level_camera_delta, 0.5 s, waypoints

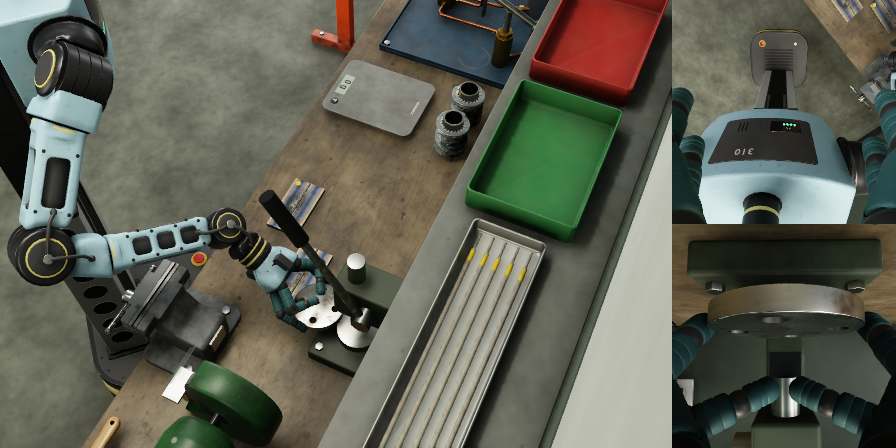R -81 1286 681, 73 57 -37, 45 0 89, 87, tips 19 -50 131, 19 53 131, -19 11 112, -19 -11 112. L -300 709 1121, 0 100 0, 31 0 -95, 112, tips 19 66 131, 19 -66 131, -19 -66 131, -19 66 131. Camera 1374, -3 83 55, 100 4 0

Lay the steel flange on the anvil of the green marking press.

R547505476492500482485t500529498i500452493m500500500r500500500 L500500500
